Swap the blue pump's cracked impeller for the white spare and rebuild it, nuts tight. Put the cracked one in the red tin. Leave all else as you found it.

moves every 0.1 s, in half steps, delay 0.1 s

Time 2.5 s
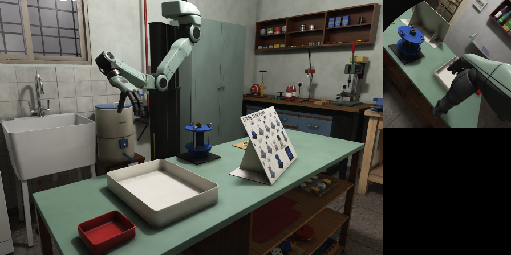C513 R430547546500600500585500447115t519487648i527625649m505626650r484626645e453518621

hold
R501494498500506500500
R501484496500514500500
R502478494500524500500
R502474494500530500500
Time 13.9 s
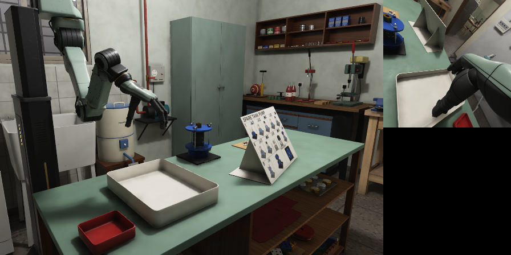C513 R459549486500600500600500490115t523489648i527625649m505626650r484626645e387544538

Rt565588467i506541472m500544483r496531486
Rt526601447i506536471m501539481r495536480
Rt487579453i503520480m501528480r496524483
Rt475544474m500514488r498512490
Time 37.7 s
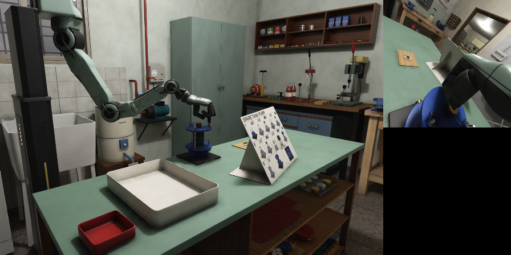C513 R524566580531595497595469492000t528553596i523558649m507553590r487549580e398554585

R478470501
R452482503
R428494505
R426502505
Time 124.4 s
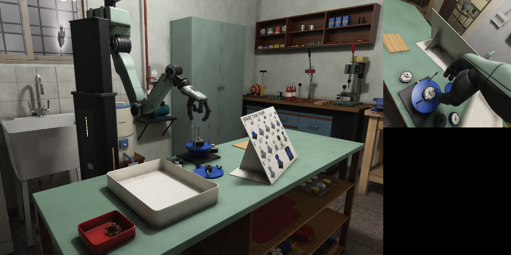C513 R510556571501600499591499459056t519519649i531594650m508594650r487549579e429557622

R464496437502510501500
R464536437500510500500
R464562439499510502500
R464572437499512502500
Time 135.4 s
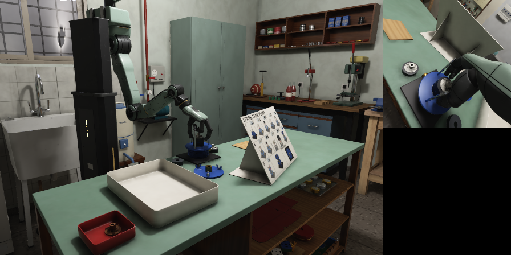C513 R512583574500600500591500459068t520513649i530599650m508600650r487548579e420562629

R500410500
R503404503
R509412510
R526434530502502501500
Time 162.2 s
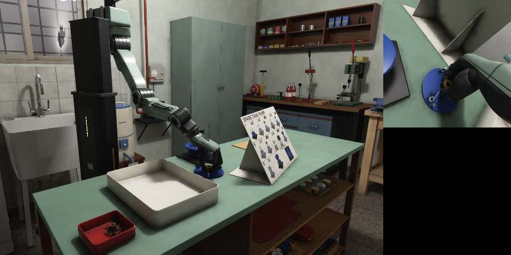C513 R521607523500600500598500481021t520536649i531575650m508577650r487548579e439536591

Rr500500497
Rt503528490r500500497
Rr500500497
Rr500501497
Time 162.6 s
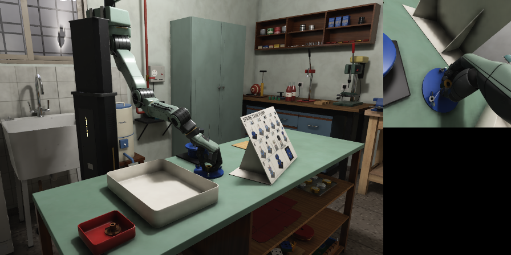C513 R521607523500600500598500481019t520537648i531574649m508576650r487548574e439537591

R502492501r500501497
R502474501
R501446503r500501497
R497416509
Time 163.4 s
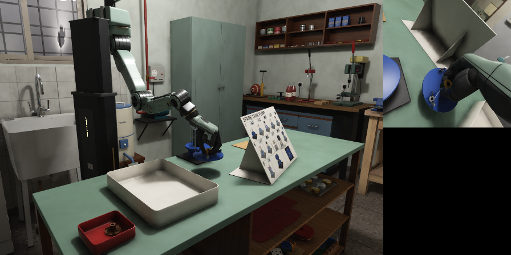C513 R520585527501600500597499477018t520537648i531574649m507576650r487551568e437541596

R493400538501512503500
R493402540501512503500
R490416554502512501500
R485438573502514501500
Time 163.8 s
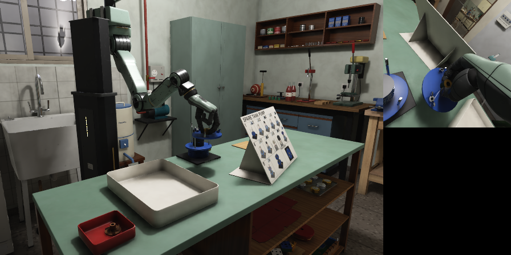C513 R519563536500600500595500469018t520538648i531574649m507576650r487552568e437543600

R482464589501514503500
R481482599499512502500
R482494602500510500500
R482498597502510501500
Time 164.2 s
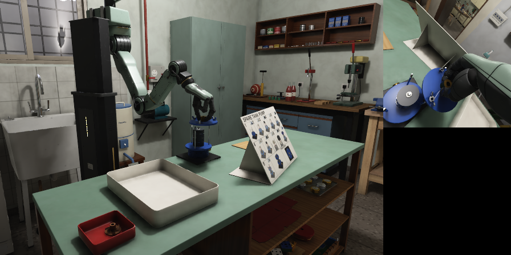C513 R515555554500600499591499459018t520537648i531574649m507576650r487552568e436550610

R483502581
R489508557501504503500
R495516532
R498524512
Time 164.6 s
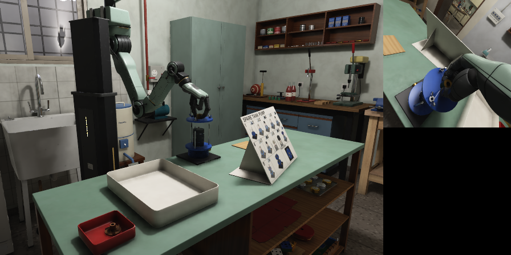C513 R512556572500600499589499454018t520538648i531574649m507576650r487552568e431556621

R499518502
R500508500
R499500502
hold
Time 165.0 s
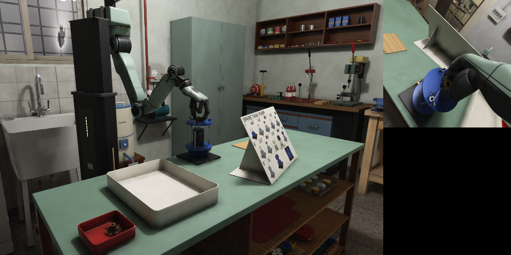C513 R512560573500600500589500454018t520538648i531574649m507576650r487552568e429557623

hold
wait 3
R498500499500498500500
R496504499500496500500
R498506499i497486495
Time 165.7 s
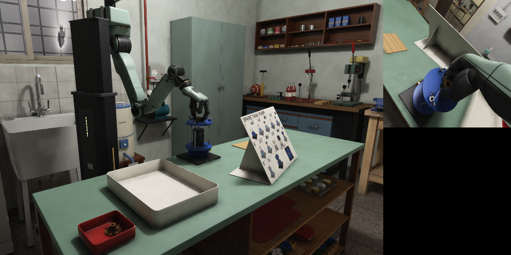C513 R511560574500600500589500454018t520538648i531574649m507576650r487552568e429557623

R500504500
R500504500
R500504500
hold
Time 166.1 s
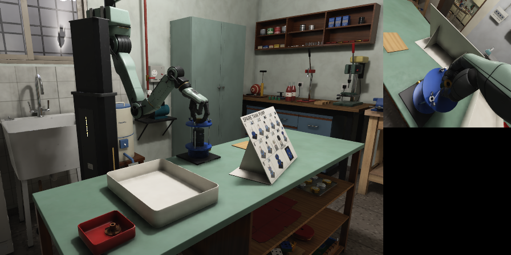C513 R511562573500600500590500456018t520537648i530574649m507576650r487552568e428557623

R498498499
hold
hold
hold
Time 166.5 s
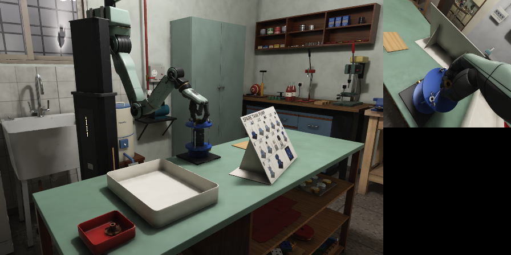C513 R511562573500600500590500456018t519537648i530574649m507576650r487552568e428558624

R500498500
R503500499
hold
R503500499
R503502499
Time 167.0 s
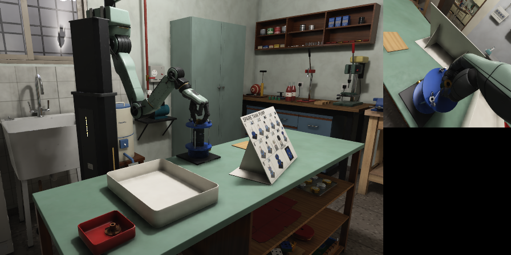C513 R511563573499600500590501456019t519537649i530574649m507576650r487552568e428558623

R503504499
R503506499
R501508498
R501510498
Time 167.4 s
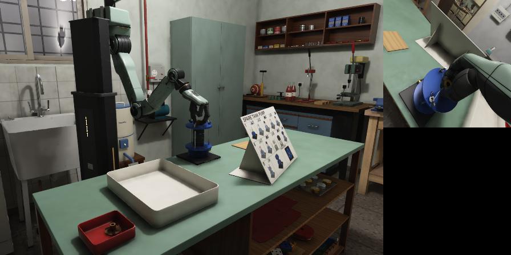C513 R511564573499600500590501456019t520537649i530574649m507576650r487552568e428558624

R500510500
R500510500
R498510499
R497508501
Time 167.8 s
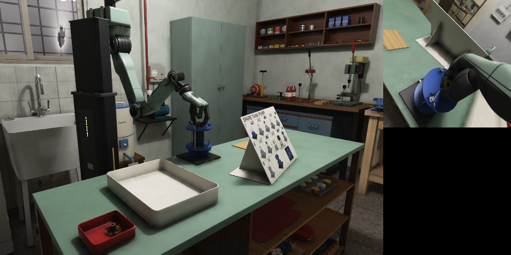C513 R511566573499600500590501455018t519537649i530574649m507576650r487552568e427558625

hold
hold
R500500500t502525492i498488496m500488496
Rt500511497i499494498m500495498
Rt501500500i500501500m500500499
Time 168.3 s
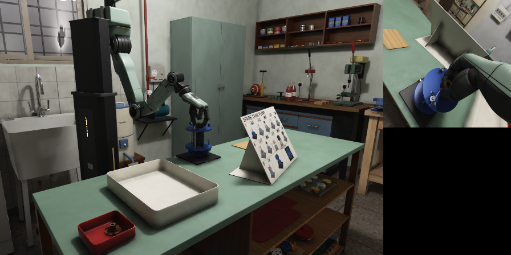C513 R511568573500600500590500455018t519537649i530574649m507576650r487552568e426559625

Rt500499500m500501500
hold
Rt500499500i500501500
Rt500499500i500502500m500501500
Rt500495500i500505500m500505500r500499502
Ri500505500m501506500r500498506
Rt500495500i500503500m501503500r500499506
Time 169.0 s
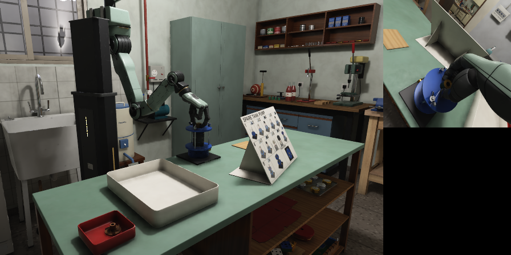C513 R511567573500600500590500455025t519534649i531577650m507579650r487552568e426559625

Rm501499500r500499506
Rr500498505
Rr500498505
Rt501500500
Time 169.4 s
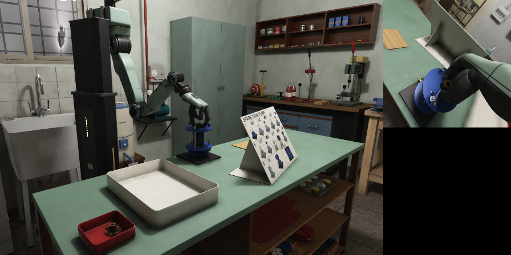C513 R511568573500600500590500455033t519529649i531581650m508582650r487549576e426559625

hold
Rt500499500i500501500m500501500
R500488500t500496500i500504500m500504500
R500470500
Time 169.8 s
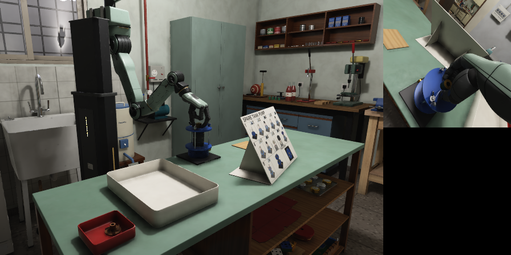C513 R511567574499600500590500455034t520529649i531582650m508582650r487548579e426559625

R496444492t500498500
R491424482
R484432465t500501500
R477456450502498501500
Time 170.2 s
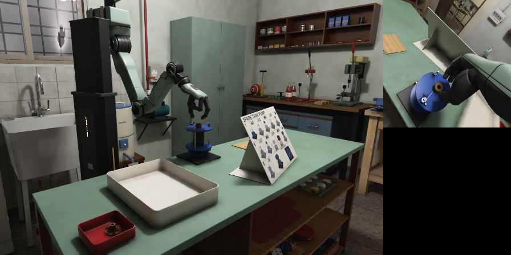C513 R510554571500600499590500455040t519526649i531585650m508585650r487548579e431556621

R476478452
R483492464
R491498482
hold
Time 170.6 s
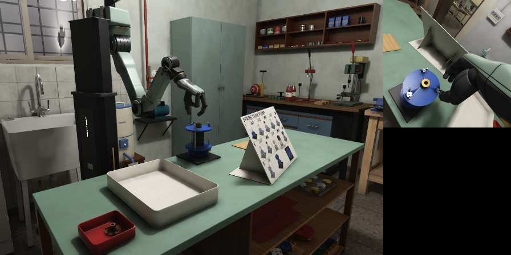C513 R506550561500600500590500456039t520527649i531585650m508585650r487548579e432552613

hold
hold
hold
Rt509504501i501508501m500503500
R500500500t541524495i502529500m500519503r500499512
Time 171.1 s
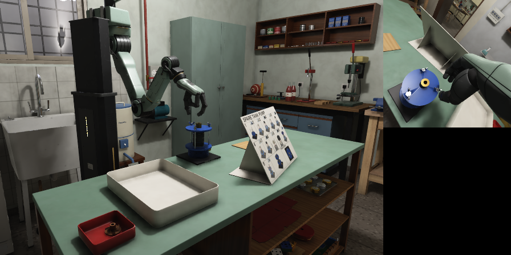C513 R505550561500600500590501456039t520527649i531585650m508585650r487548579e432552613

Rt559547478i503558487m499550501r497517547
Rt549566458i502565473m498574487r493572561
Rt512570448i501550470m497567475r491620521
Rt486551462m498537479r495597489
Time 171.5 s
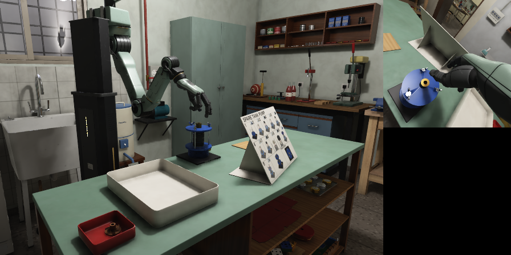C513 R506550561500600500590501456048t574561636i534632644m508624654r485555617e432552613

Rt489522482i500511490
Rt493506497i498497504m500500499
Rt498489509i491466526m499470516r501485511
Rt489472515i489427535m499409513r503434521
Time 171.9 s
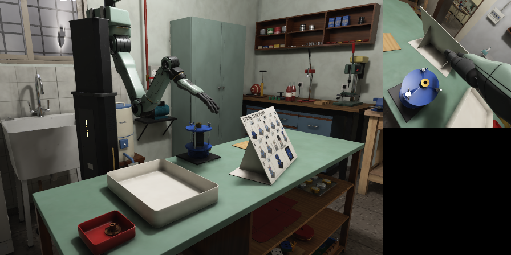C513 R506550561500600500590500456033t574621590i534669619m506676631r478668622e432552613

Rt477456512i493408522m502387469r507392489
Rt463448497i498431505m503421446r507408449
Rt471461492i500464496m503473456r505456440
Rt483479493i499490498m501496484
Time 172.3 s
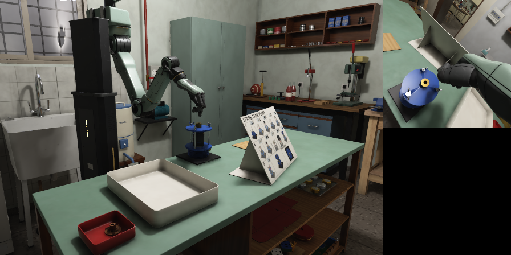C513 R505550561499600500590501456000t547577604i523574653m507556610r485556614e432552613

Rt491493496i500497499m500499493r500500490
Rt496497498i500500501m500500495r500500497
R496508501498500495500t497498499i501494498r500500499
R491516501494500487500
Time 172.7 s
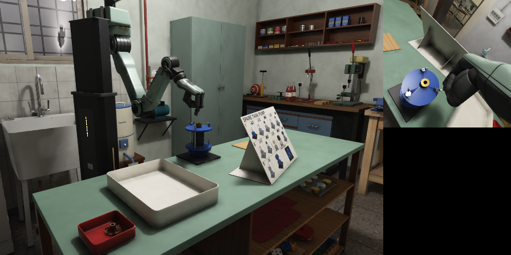C513 R505550561500600500590500456000t529555597i522563651m508552592r486548581e432552613

R487522502492500480500
R482524502489500475500i500501500
R482528502486500474500
R482532502486500474500
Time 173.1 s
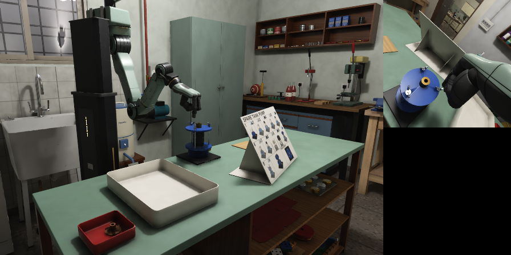C513 R503554561513599494589486457000t527553596i523557649m508553590r487548580e422559620

R486538504490500480500
R491546501496500488500
R496542499
R500532500
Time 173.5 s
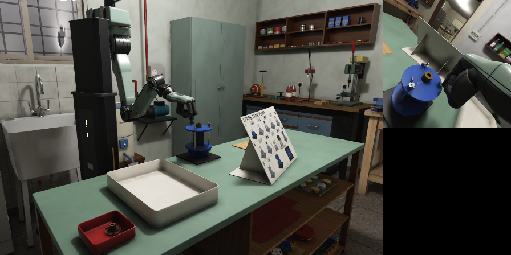C513 R501561562527595487586470458000t527553596i523557649m508553590r487548580e410564631

R508518509
R517506518
R524500517
R532500507
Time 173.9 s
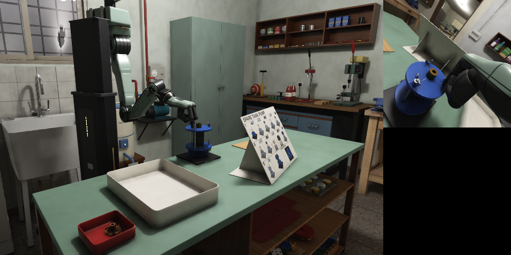C513 R503567563528595487586469458000t527553597i523557649m508553590r487548580e408565634

R532498492
R525500481
R514500473t500501500
R500500468i499503501
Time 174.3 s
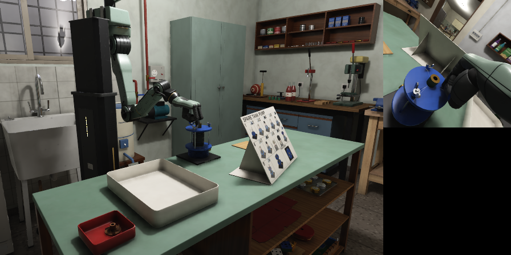C513 R509567562528595487586469458000t527552597i524556648m508553590r487548580e412564631

R487500470
R477500473i499504501
R468500483
R463500496
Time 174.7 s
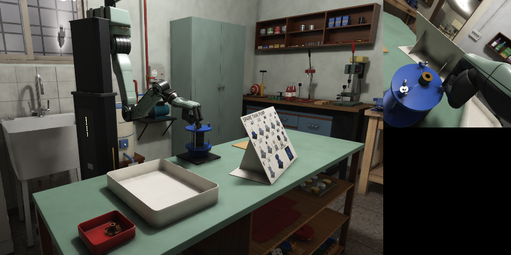C513 R508567556528595487586469459000t527553597i523558649m508553590r487548580e413563628

R467500510i500502501
R474500521
R488500530i499500500
R502500532i500498499
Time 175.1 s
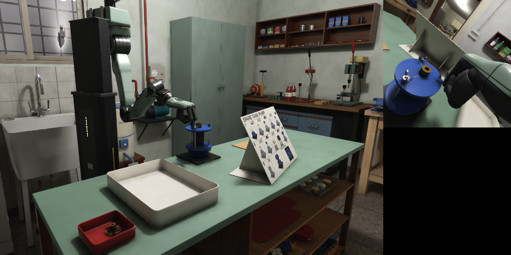C513 R501567557528595487585469458000t527553597i523560650m508553590r487548580e409564631

R515502530i500497499
R526502528i500498499
R533500515i500501500
R535500502i500501500
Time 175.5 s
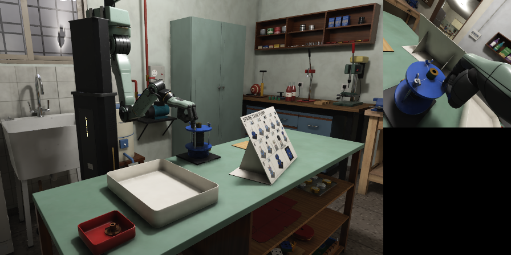C513 R502567563528595487585469458000t527553597i523557649m508553590r487548580e408565634

R532500488i499504502
R520500477i499505502
R508500471i499504502
R494500468i500501501
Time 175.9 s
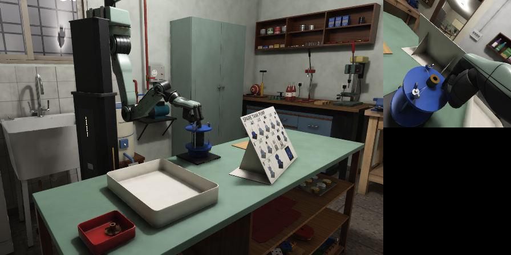C513 R509567562528595487586470458000t527553597i523556648m508553590r487548580e412563631

R483500471
R474500476
R466500488i500498499
R463500502i500498499
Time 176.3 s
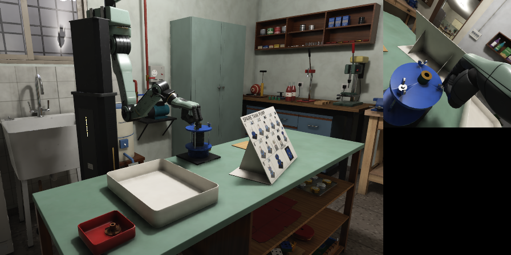C513 R508567556528595487586469459000t527553597i523559649m508553590r487548580e413563628

R471500516i500498499
R480500527i500497499
R493500532
R508500532
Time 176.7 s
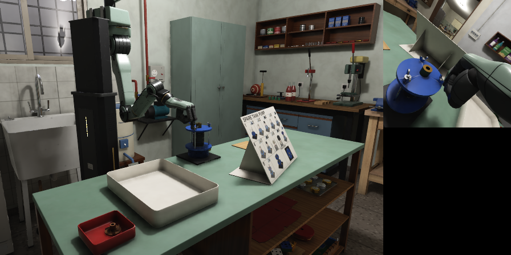C513 R501567558528595487585469458000t527553597i522562650m508553590r487548580e409564632

R520500528i500496499
R529500520i501494498
R533500507
R534500495i500500499
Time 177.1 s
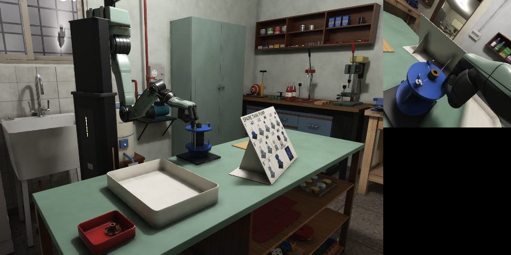C513 R504567564528595487586469458000t527553597i524554648m508553590r487548580e409565634

R522500491i500501500
R508500494i499503501
Ri499504502
R500500500498500499500i499503502
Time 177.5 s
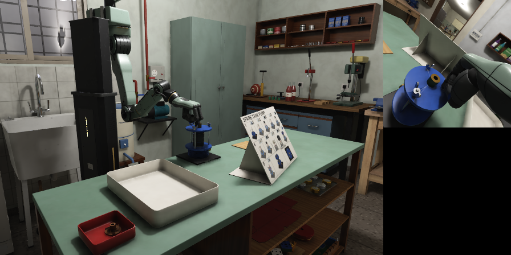C513 R509567563528595487586470458000t527553597i524550646m508553590r487548580e412564632

hold
hold
Ri499504501
R504498495i499504501
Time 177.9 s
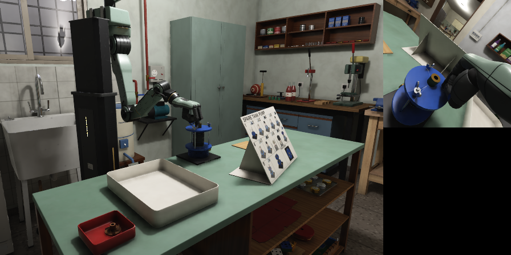C513 R508568563528595486586469459000t527553597i524553647m508553590r487548580e411564632

R508500484
R507500475
R496500469
R485500470i499503501
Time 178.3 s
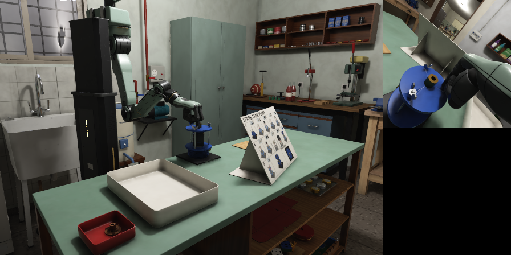C513 R510568560528595487586469459000t527552597i524555648m508553590r487548580e413563630

R474500476i499504501
R465500486
R464500500
R470502513i499502501
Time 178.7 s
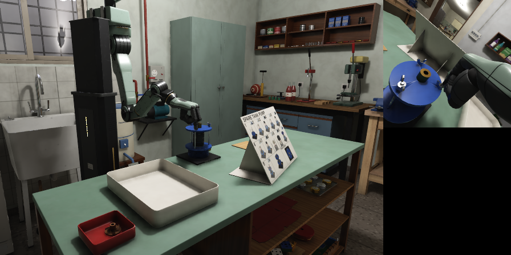C513 R505567555528595486586469459000t527553597i523558649m508553590r487548580e412563629

R480502523
R490500528i499500500
R502502532i500499500
R515500530i500498499
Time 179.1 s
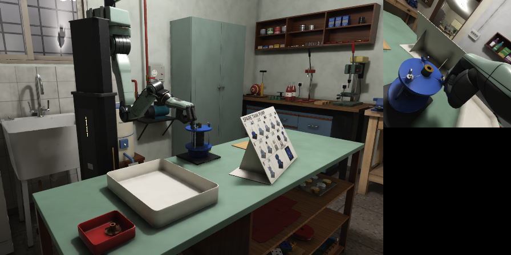C513 R501567558528595486585469458000t527553597i522563651m508553590r487548580e408564633

R529500527i501496499
R535500516i500498499
R535500502
R530500487i500501500
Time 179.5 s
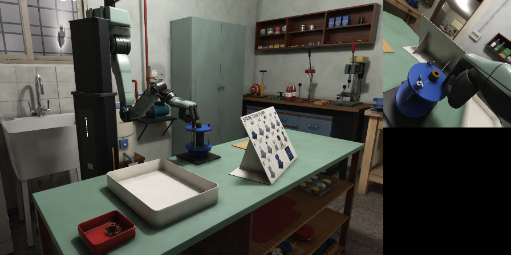C513 R504568564528595486585469458000t527553597i523556649m508553590r487548580e409564634

R520500477i499504502
R510500472
R496500469
R484500471i499504501
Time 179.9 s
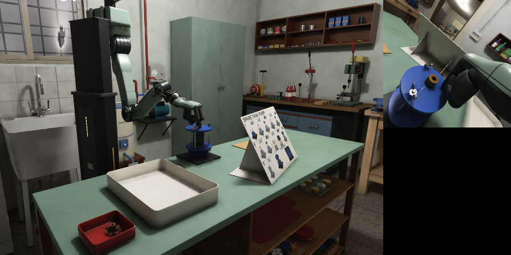C513 R510568560528595487586469459000t527553597i524555648m508553590r487548580e413563630

R474500476
R467500485i500502500
R465500497i499504501
R469500510i500497499
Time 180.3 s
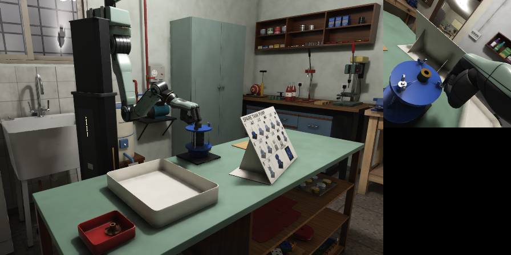C513 R505568556528595486586469459000t527553597i523561650m508553590r487548580e412563629

R478500522i501494498
R490500528i501491497
R502502532i501491497
R513500530i501491497
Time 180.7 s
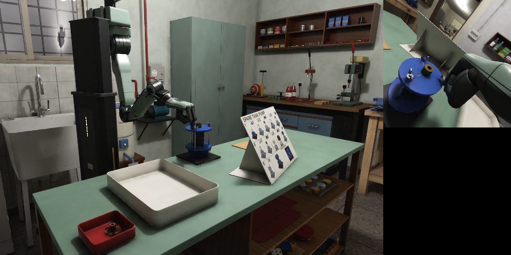C513 R501568558528595486585469459000t527553597i522562650m508553590r487548580e408564633

R522500522i501493497
R525500515i500498499
R523500506i500499500
R522500497
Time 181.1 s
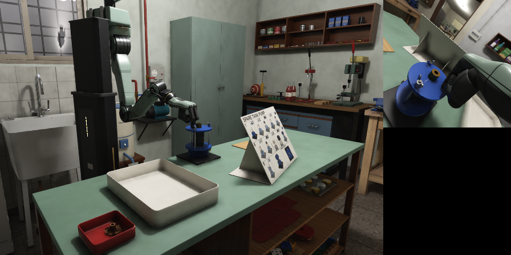C513 R504568564528595486586469459000t527553597i525550645m508553590r487548580e408565634

R517500493i500501500
R514500490
R511500487i499504502
R509500486
